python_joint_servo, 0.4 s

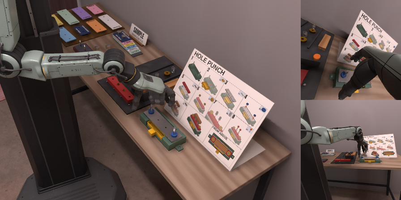R joints -67 -15 109 8 -56 -13, 194 387 80, 0 4 -100, 21 98 4, 115, tips 19 -13 148, 30 122 150, 8 125 150, -14 48 79. Torso joints 815. Base. Camera 1073 6 921, -70 30 -65, 39 92 0
arm.servo_j([-1.175, -0.257, 1.898, 0.144, -0.971, -0.223])
arm.gripper.move(0.115)
arm.move_thumb(0.019, -0.013, 0.148)
arm.move_index(0.030, 0.122, 0.150)
arm.move_middle(0.008, 0.125, 0.150)
arm.move_ring(-0.014, 0.048, 0.079)
torso.move(0.815)
base.move(0.000, 0.000, 0.000)

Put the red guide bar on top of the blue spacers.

arm.servo_j([-1.275, -0.289, 2.040, 0.106, -1.117, -0.174])
arm.gripper.move(0.094)
arm.move_thumb(0.019, 0.002, 0.149)
arm.move_index(0.031, 0.113, 0.150)
arm.move_middle(0.008, 0.111, 0.150)
